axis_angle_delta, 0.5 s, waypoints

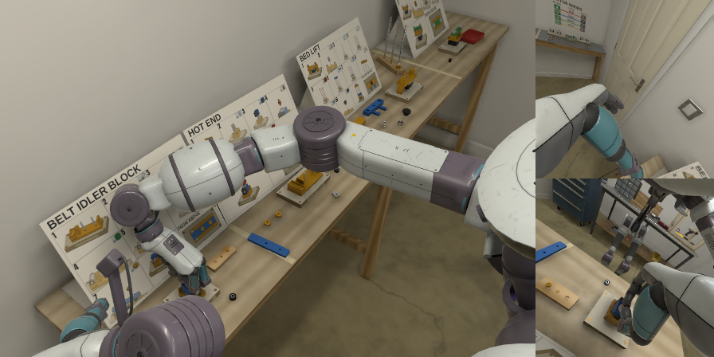R 756 -30 68, 0 -1 -100, -99 15 0, 0, tips 24 42 132, 27 69 135, 9 55 85. L 697 343 425, 66 -44 -61, -42 -89 19, 119, tips 21 13 152, 30 -130 154, 6 -130 154. Base. Camera 294 543 1017, 31 -69 -65, -91 -41 0

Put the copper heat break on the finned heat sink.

right position: 0.3 -0.1 -0.2; rotation: 0.00 -0.01 -1.00 48.8; thumb: 0.1 0.7 -0.2; index: 0.2 -0.8 -0.5; middle: 0.0 0.0 -0.5
left position: 0.1 0.1 -0.1; rotation: 0.75 -0.19 0.63 0.3
base: 0.0 -0.1 0.0
